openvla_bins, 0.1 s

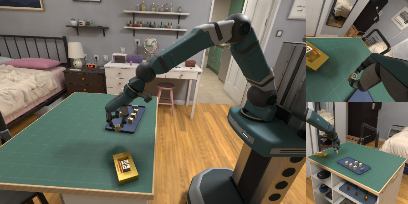R -142 92 624, -5 89 46, -97 7 -24, 9, tips 15 29 124, 15 62 125, 7 44 64. Camera 428, 4 -91 -42

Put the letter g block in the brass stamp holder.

135 137 111 125 125 125 0 128 128 128 128 128 128 128 128 128
